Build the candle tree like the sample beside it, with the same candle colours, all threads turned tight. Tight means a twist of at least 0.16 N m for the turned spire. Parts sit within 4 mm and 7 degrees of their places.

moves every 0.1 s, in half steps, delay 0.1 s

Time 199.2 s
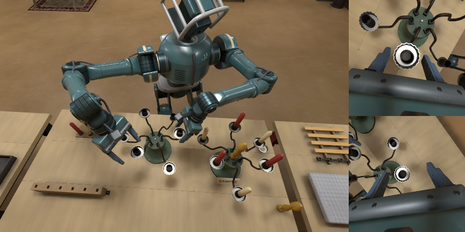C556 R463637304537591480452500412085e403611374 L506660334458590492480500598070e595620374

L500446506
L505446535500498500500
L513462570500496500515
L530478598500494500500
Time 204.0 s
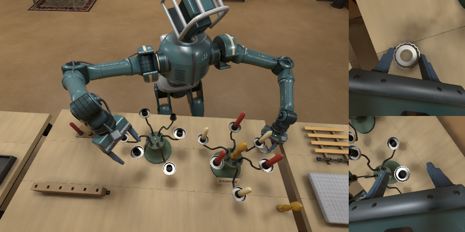C556 R463637304537591480452500412085e403611374 L624709337476591465417500555056e649642428

L482474552500508500500
L457470575500516500500
L430464588500524500500
L408460588500528500500e506480553
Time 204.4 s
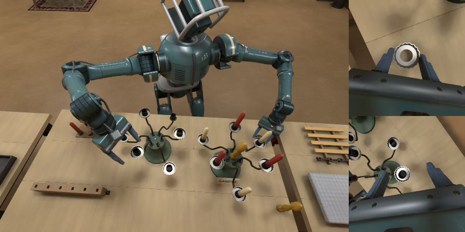C556 R463637304537591480452500412085e403611374 L617703349474591467422500562056e651639437

L396458578501530502500
L386458569501532502500
L382458560503534501500
L378456551503534501500
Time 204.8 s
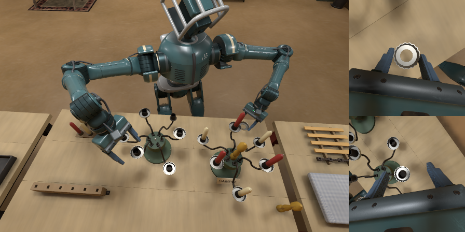C556 R463637304537591480452500412085e403611374 L592693367467591474440501580056e652636444

L373456544501534502500
Re500502500 L373458538501534502500e489486418
L373458531501534502500e478482397
L371458523501534502500e465478380
